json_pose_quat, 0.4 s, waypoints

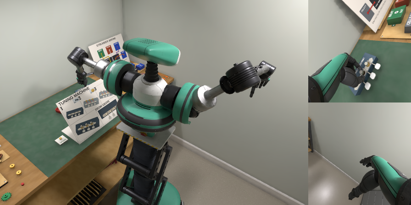R 391 -450 418, 0 0 -100, 100 0 0, 96, tips 15 -12 123, 21 106 124, 4 106 125, -13 107 122, -28 104 102. L 243 759 58, -2 0 -100, -63 -78 1, 7, tips 15 -31 124, 16 -64 126, 7 -43 71, -10 -41 64, -22 -39 58. Base. Camera -763 -430 1092, 69 37 -62, 50 -86 5
{"right": {"position": [0.391, -0.450, 0.418], "rotation": [0.001, -0.707, -0.707, 0.001], "gripper": 0.096, "thumb": [0.015, -0.012, 0.123], "index": [0.021, 0.106, 0.124], "middle": [0.004, 0.106, 0.125], "ring": [-0.013, 0.107, 0.122], "little": [-0.028, 0.104, 0.102]}, "left": {"position": [0.243, 0.759, 0.058], "rotation": [0.004, 0.943, -0.333, -0.007], "gripper": 0.007, "thumb": [0.015, -0.031, 0.124], "index": [0.016, -0.064, 0.126], "middle": [0.007, -0.043, 0.071], "ring": [-0.010, -0.041, 0.064], "little": [-0.022, -0.039, 0.058]}, "base": [0.000, 0.000, 0.000]}

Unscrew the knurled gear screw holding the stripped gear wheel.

{"left": {"position": [0.242, 0.762, 0.059], "rotation": [0.000, 0.916, -0.400, -0.005], "index": [0.016, -0.063, 0.125], "middle": [0.006, -0.044, 0.072], "ring": [-0.010, -0.040, 0.065], "little": [-0.021, -0.039, 0.059]}}
